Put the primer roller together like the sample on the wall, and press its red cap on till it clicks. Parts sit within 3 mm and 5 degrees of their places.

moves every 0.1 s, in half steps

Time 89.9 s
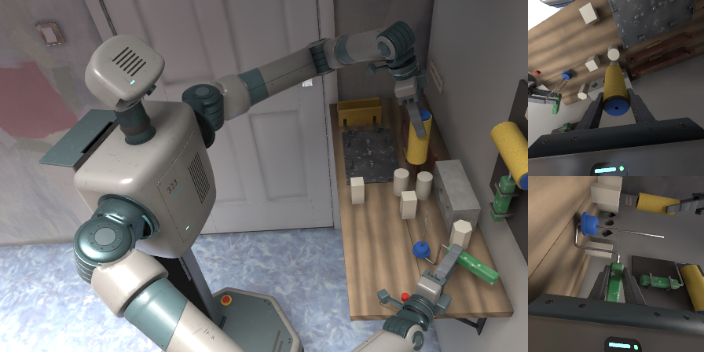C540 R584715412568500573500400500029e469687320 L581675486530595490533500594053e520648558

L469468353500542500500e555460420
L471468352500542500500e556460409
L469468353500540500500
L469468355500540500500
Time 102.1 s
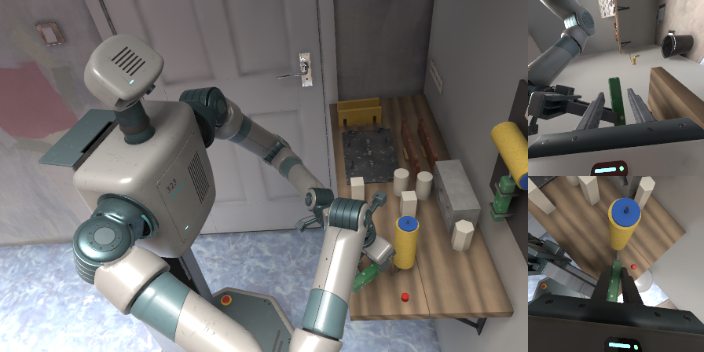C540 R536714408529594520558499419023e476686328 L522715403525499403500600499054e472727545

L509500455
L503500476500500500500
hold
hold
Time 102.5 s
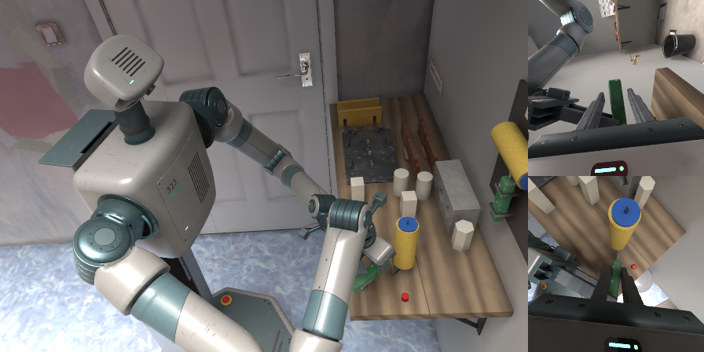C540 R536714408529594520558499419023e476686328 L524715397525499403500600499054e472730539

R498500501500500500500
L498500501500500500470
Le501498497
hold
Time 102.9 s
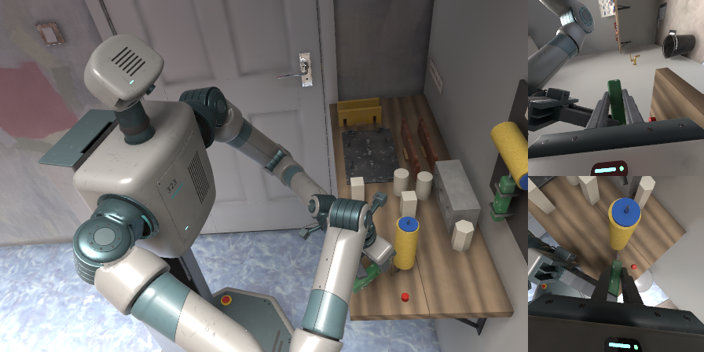C540 R536714408529594520558499419023e476686328 L524715397524499403500600499029e472730539

hold
hold
hold
R497502499500500500517
hold
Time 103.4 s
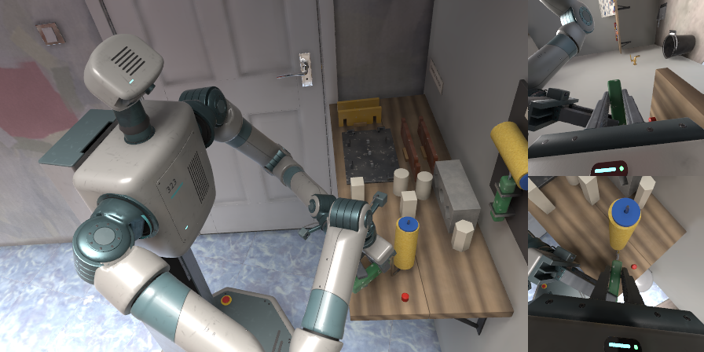C540 R536714408529594520558499419040e476685328 L524715397524499403500600499029e472730539

hold
hold
R492482496 L497502499499500498490
R486448488e511454480
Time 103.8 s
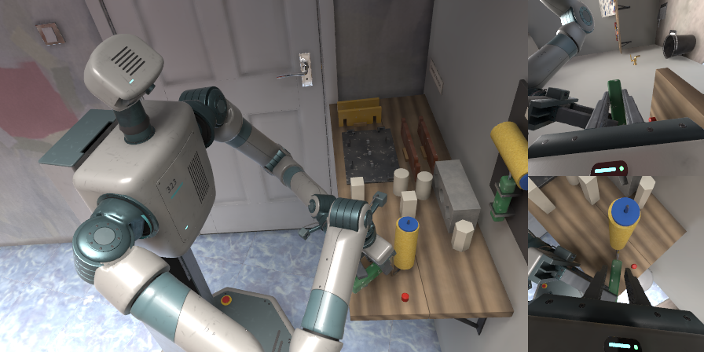C540 R535713408529594520558500419040e476685328 L524715397525499403500600499029e472730539

R501440470497500503500e518426471
R537462451492502509500
R575500437490502516500
R602528431489504518500
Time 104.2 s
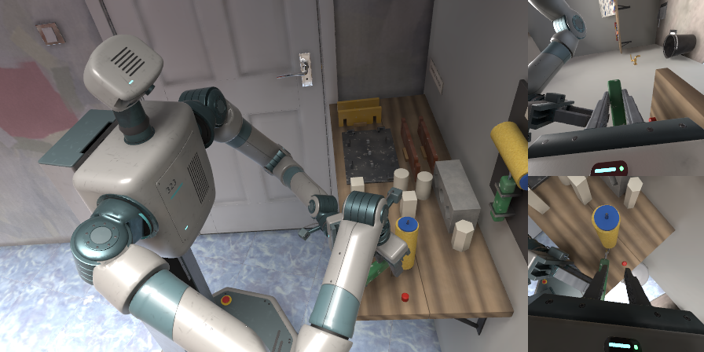C540 R540707401525595517558499418040e479675325 L524715397525499403500600499029e472731539

R597554441486504523500
R568576464482506529500 L498500501
R531588491478506530500
R491588519478506530500e539494572
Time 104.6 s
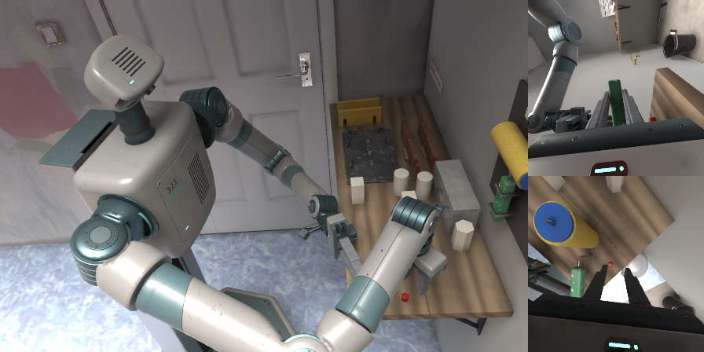C540 R553717394510599508555501417040e485672333 L524715397525499403500600499029e472731539

R475570527482504522500e529490554
R477542520e518488530
R486518509
hold
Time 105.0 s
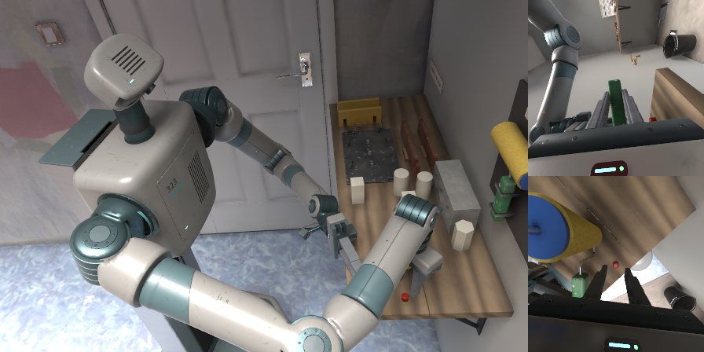C540 R550726397500600500554500416040e489670339 L524715397524499403500600499029e472730539

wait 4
R498502501
hold
hold
R497530499
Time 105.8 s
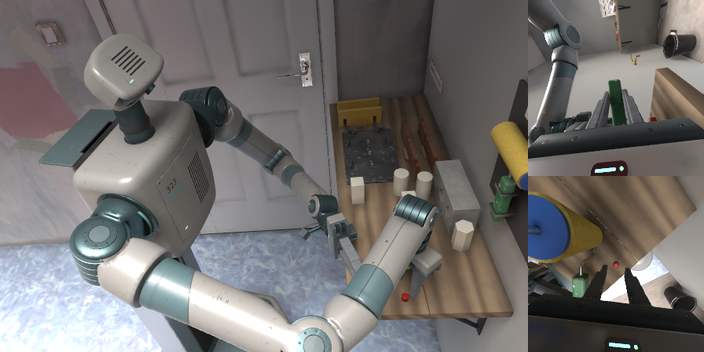C540 R550726398500600500554500416040e489670339 L524715397524499403500600499029e472730539

R497556499
R497576499
R497574499498500501500
R498552501
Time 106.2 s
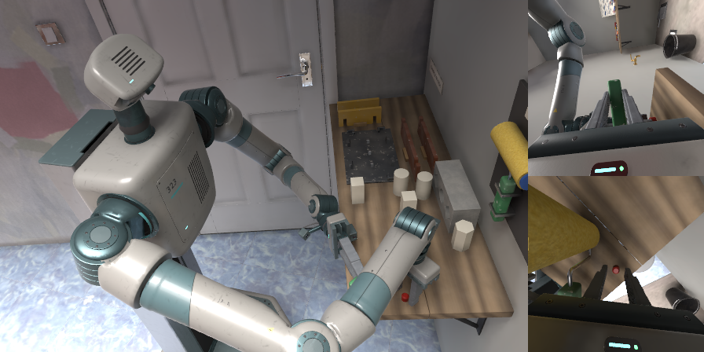C540 R550737398500600500554500416040e487675340 L524715397525499403500600499029e472730539

hold
R498510501
hold
hold
hold
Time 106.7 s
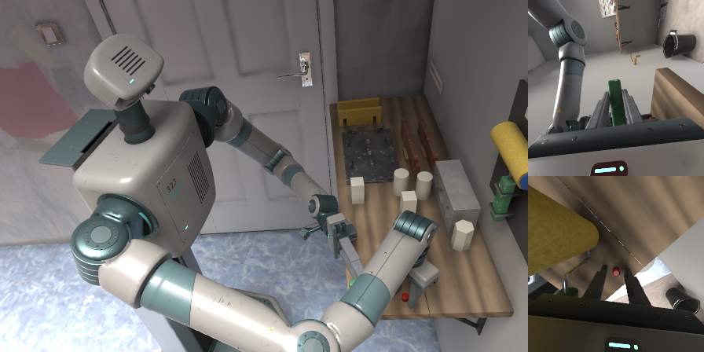C540 R550739398500600499554500416040e487677341 L524715397524499403500600499029e472730539

R497502499502500499472
hold
hold
R497500499500500500500
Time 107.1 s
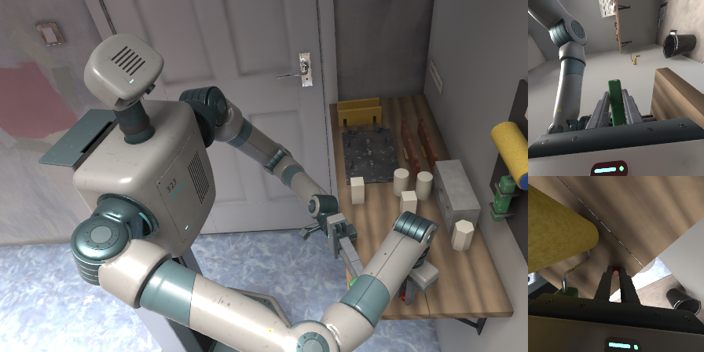C540 R550739398500600500554500416017e487677340 L524715397524499403500600499029e472730539

R497484499500500500492
R498452501500500500491
R498418501500500500492
R498390501
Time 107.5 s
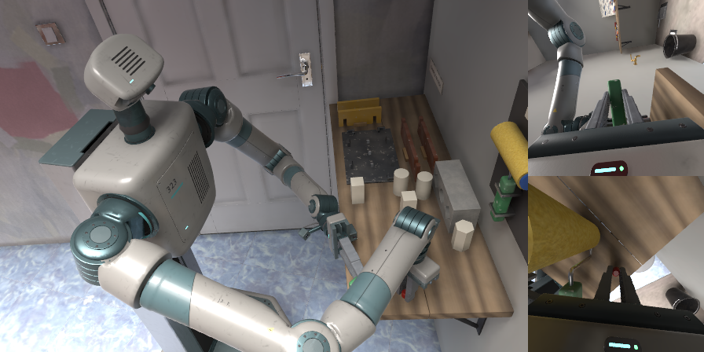C540 R550736398500600500554500416016e488674340 L524715397525499403500600499029e472730539

R497376499e522414489
R498368501e523388487
R498368507500496500500e525376494
R500370519500492500500e525370507
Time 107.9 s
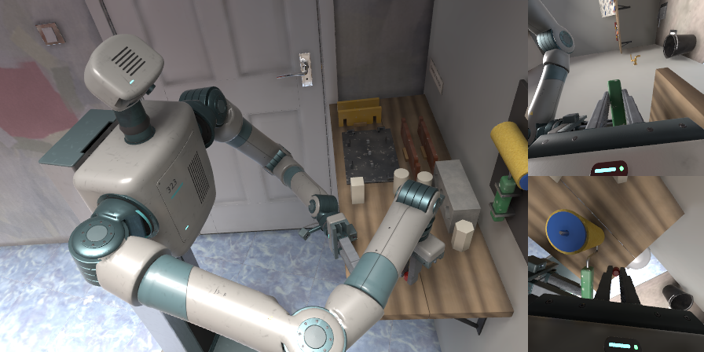C540 R550713398500600500554500416017e491658337 L524715397525499403500600499029e472730539

R506380540500482500500e525382528
R511392563500474500500e529400554
R516410585500464500500
R520428597500458500500
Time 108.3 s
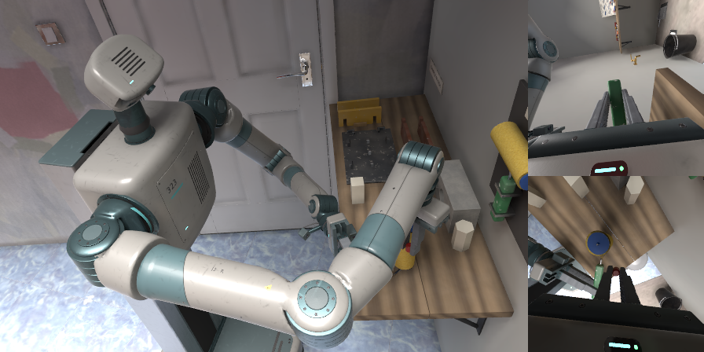C540 R552695406500600500564500423017e496642344 L524715397524499403500600499029e472730539

R519448595500460500500
R516472579500466500500
R509490556500476500500
R505498530
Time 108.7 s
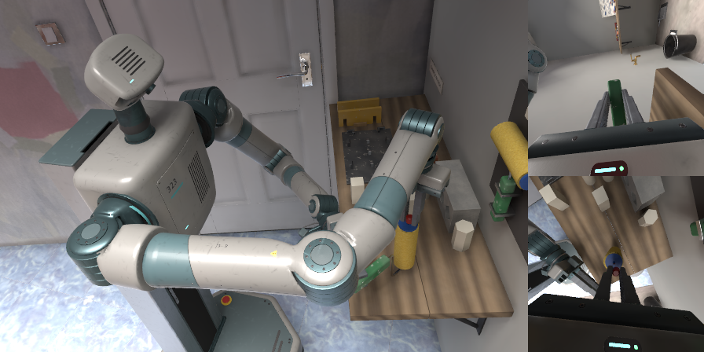C540 R555689420499600500578500438017e500636357 L524715397524498403500600498029e472730539

hold
R499500503
hold
hold
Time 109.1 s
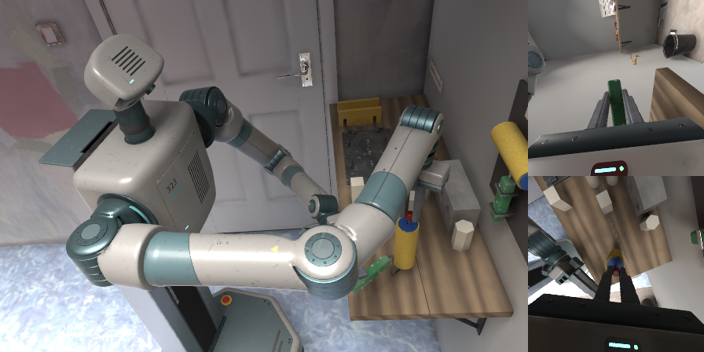C540 R555689422500600500580500440017e500636359 L524715397525499403500600499029e472730539

R497510503499500498500
R495518506497500499500
R495524506
R497526503
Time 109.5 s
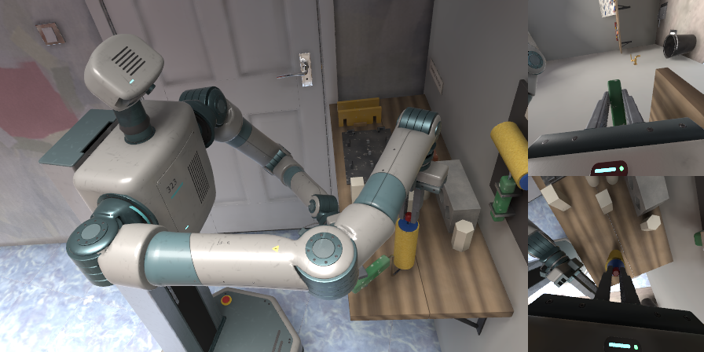C540 R555691422500600499580499440017e500637360 L524715397524499403500600499029e472730539

R496528501
R496530499
R496532499
R497530499
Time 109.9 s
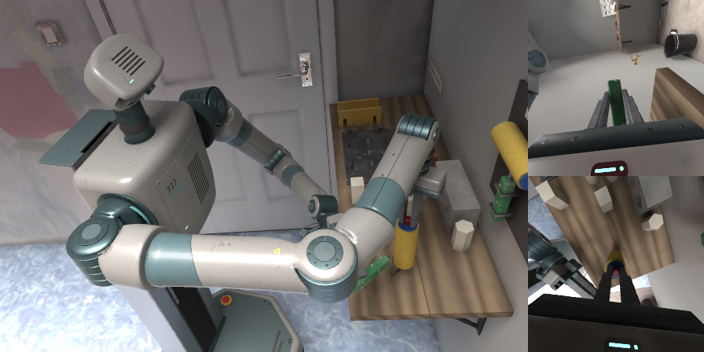C540 R555695422500600498580499440017e500639359 L524715397525498403500600498029e472730539

R497526499
hold
hold
hold
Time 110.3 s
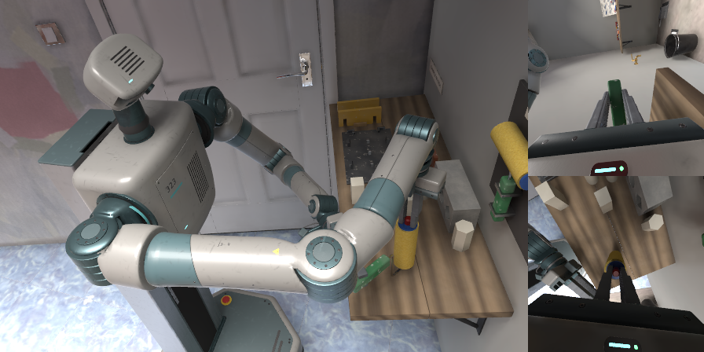C540 R555695423501600499580499440017e500640359 L524715397525498403500600498029e473730539

hold
hold
R497508499
R497496497
R497494499
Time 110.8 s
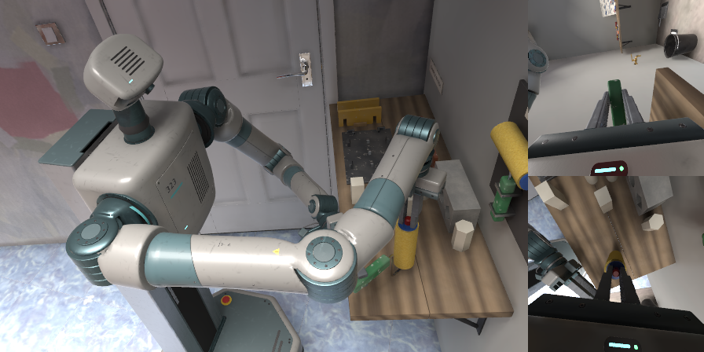C540 R555695423500600499580499440016e500640359 L524715397525498403500600498029e472730539

hold
R496494499
hold
hold
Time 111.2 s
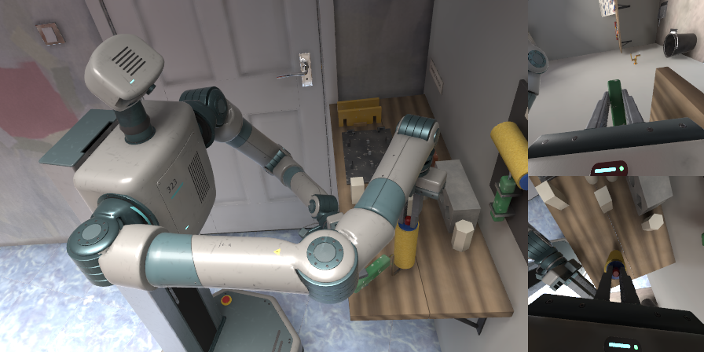C540 R555695422500600499580499440016e500639359 L524715397525498403501600499029e472730539

hold
R497498499500500500523
hold
hold
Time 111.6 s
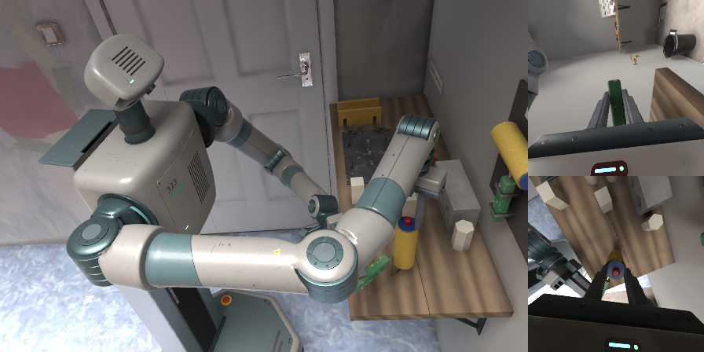C540 R555694422500600499580499440039e500639359 L524715397525499403500600499029e472730539

hold
R497486499
R495454497
R488430481e496446487
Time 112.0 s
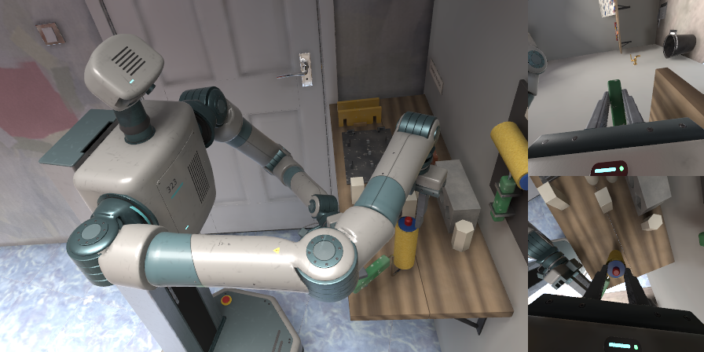C540 R555692422500600499580499440039e500638359 L524715397525499403500600499029e472730539

R471420454e485432452 Le503500497
R456428426e473438418
R445440404e462436399
R440452393e453444389 L500492500504500501500
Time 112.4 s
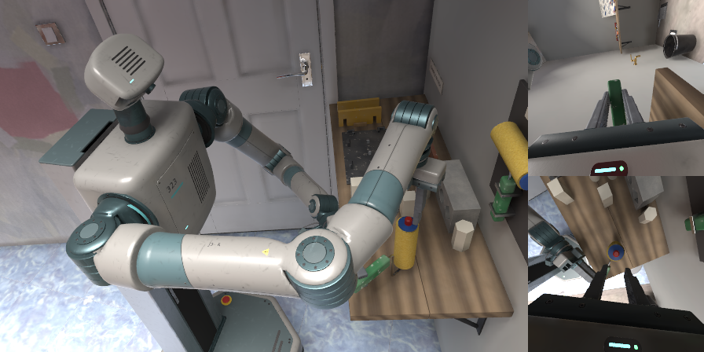C540 R551681415501600499580498440039e497628349 L524715397524499403500600499029e472730539

R436458388 L506476506510502505500
R438462396 L517474516521502508500
R444468408 L529490525531502513500
R458478433e462476438 L535510533539502517500e546482492
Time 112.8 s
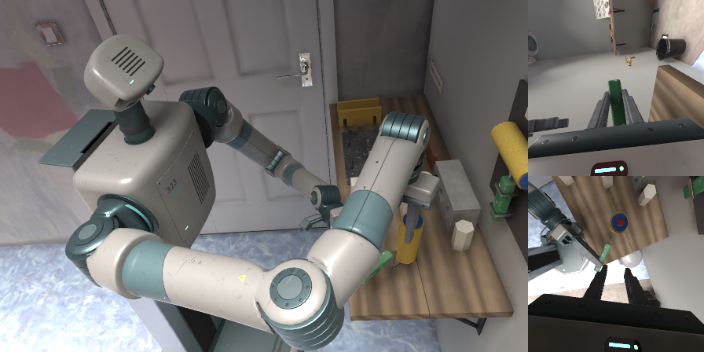C540 R542674398501600499580498440039e488622332 L525712398523506403496600505029e473731537

R475488462e477480467 L539522538543502518500
L540528540544500520500
L538528541546500519500
L535528539546502519500
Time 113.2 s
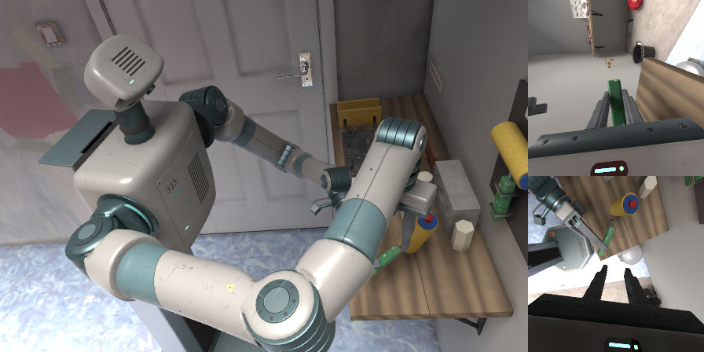C540 R538672392500600499580499440039e485619327 L532716405520534408484594531029e483726537

L532528536546502519500
L528528535544502522500
L522526531544502522500
L518526530544502522500
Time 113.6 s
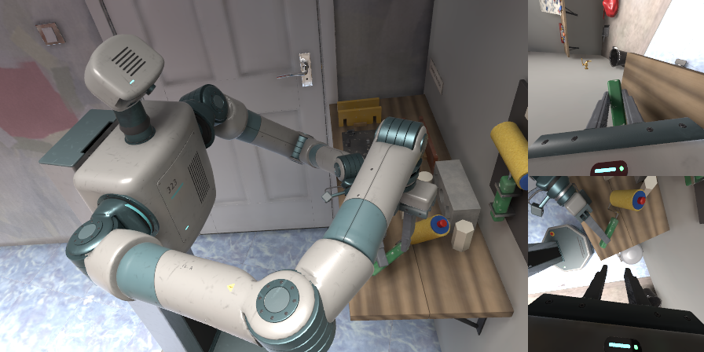C540 R538672392500600499580499440039e485619327 L538720410513557419473581553029e497717535

L512524526544502522500
L507524523544500522500
L502522520544500522500
L498522515544500522500
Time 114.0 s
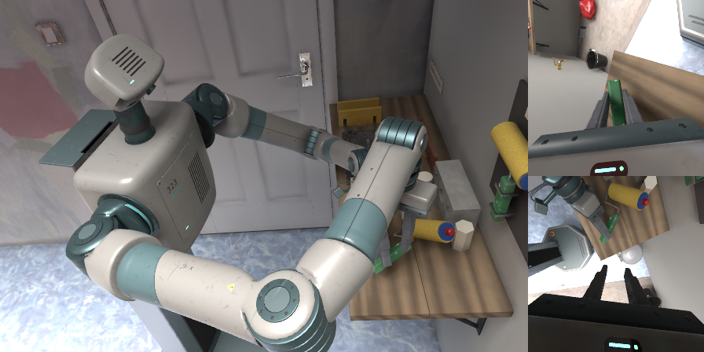C540 R538672392500600499580499440039e485619327 L539724414504576435464561570029e508709529

L493520513544500522500
L488520510545500524500
L486518509543500524500
L483518507543500524500
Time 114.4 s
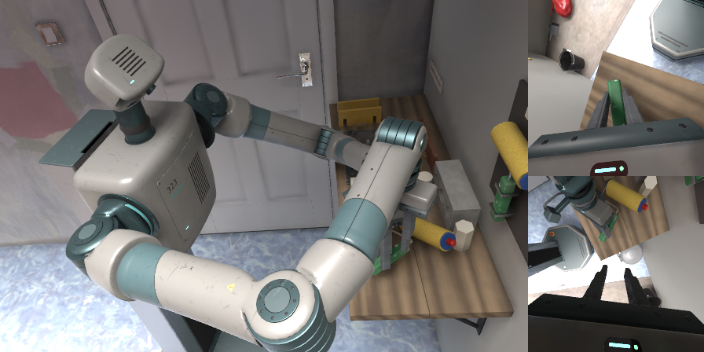C540 R538672392500600499580499440039e485619327 L538728416492589456457537582029e517703519

L481516506543500522500e548452431
L481518508543500522500e549444436
L483522507540500521500e548438445
L487532506533500517500e538446459
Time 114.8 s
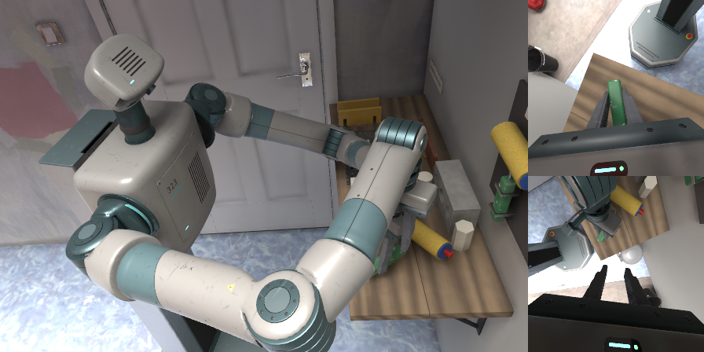C540 R538672392500600499580499440039e485619327 L536731417479595477454511588029e525695509

L491542505522500510500e527458479
L495542504512500505500e517472493
L497530503
hold
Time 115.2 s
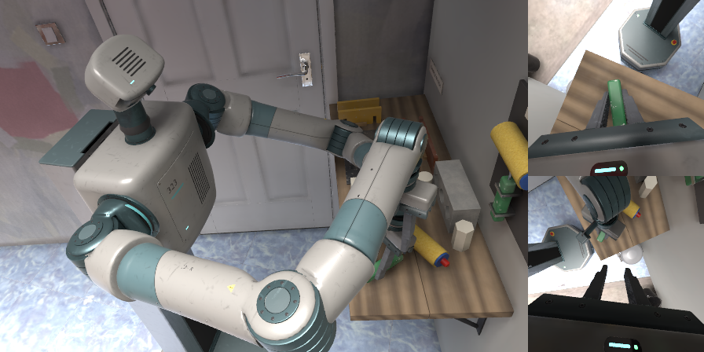C540 R538672392500600499580499440039e485619327 L535737417474596487454500589029e528690506

hold
hold
hold
L498502501501500497525
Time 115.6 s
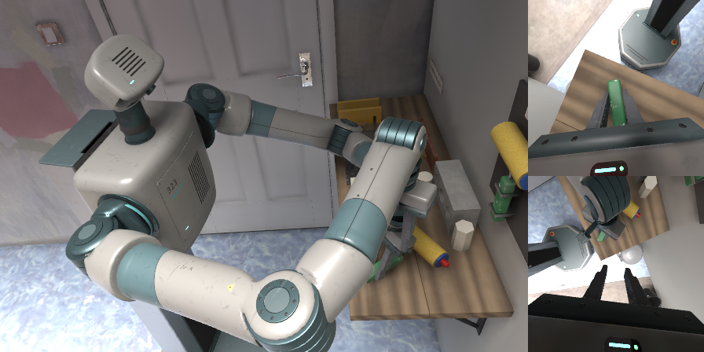C540 R538672392500600499580499440039e485619327 L535738417474596487454500589029e528690506

L498502501500500500500
hold
L498502501500500500500
hold
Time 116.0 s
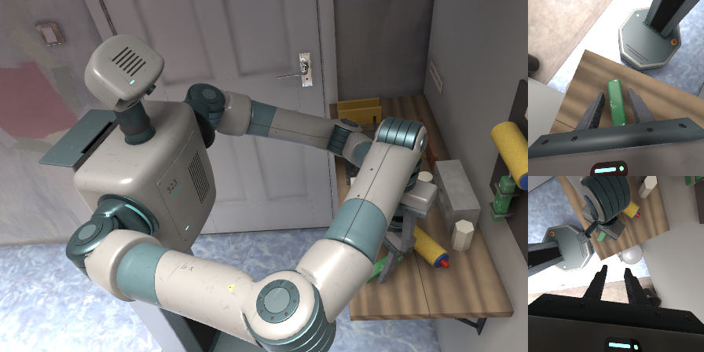C540 R538672392500600499580499440039e485619327 L535738417474596487454500589054e528690506

L498482501
L497450499e515468495
L499416498e531434499
L497392499e538414501
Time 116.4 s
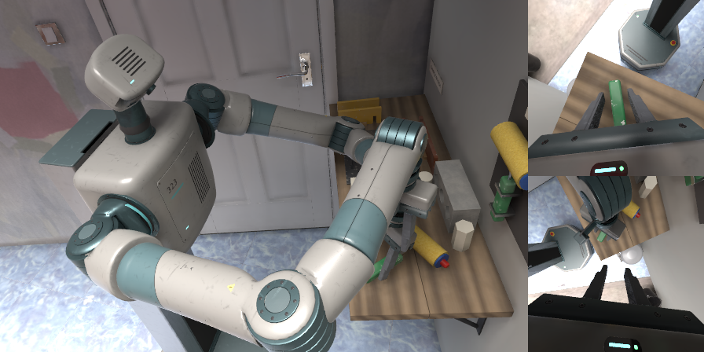C540 R538672392500600499580499440039e485619327 L535732417474596487454500589054e530686506

L498388501e540400502
L496398501e533412498
L498426501e522436497
L498458501
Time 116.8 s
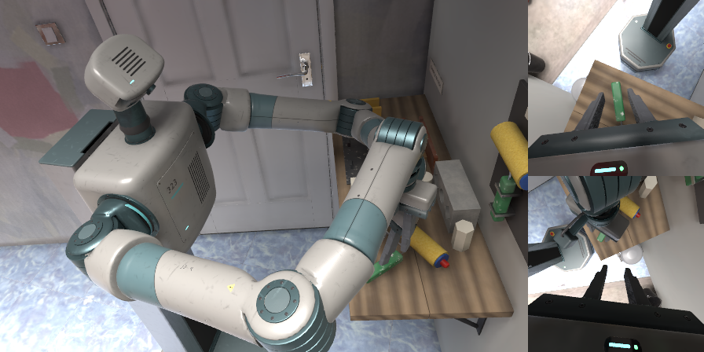C540 R538672392500600499580499440039e485619327 L535715417475596487454500589054e535672507

hold
hold
hold
hold
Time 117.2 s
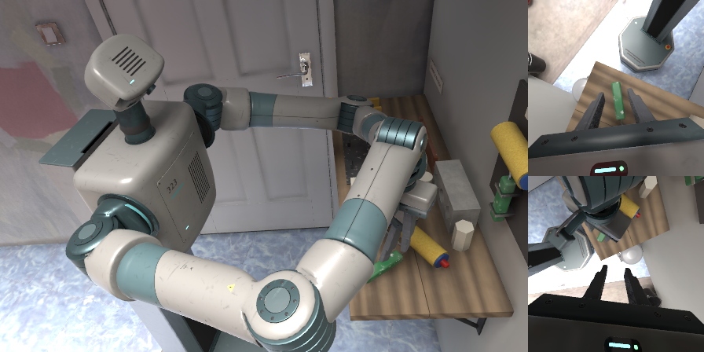C540 R538672392500600499580499440039e485619327 L535713417474596487454500589054e536670507

hold
hold
hold
hold
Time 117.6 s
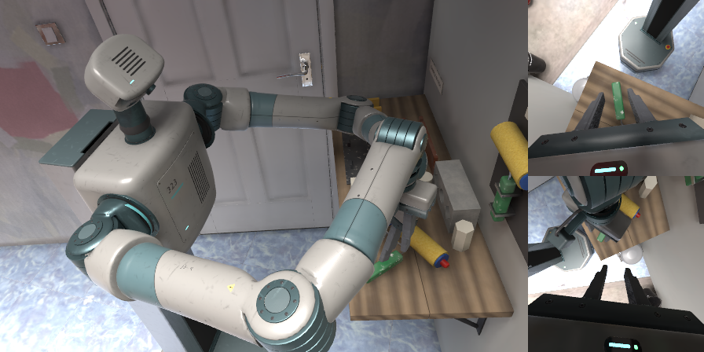C540 R538672392500600499580499440039e485619327 L535713417474596487454500589054e536670507

hold
hold
hold
hold
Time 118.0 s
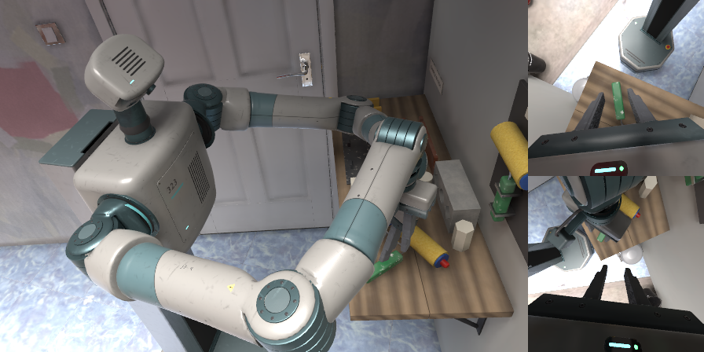C540 R538672392500600499580499440039e485619327 L535713417474596487454500589054e536670507

done
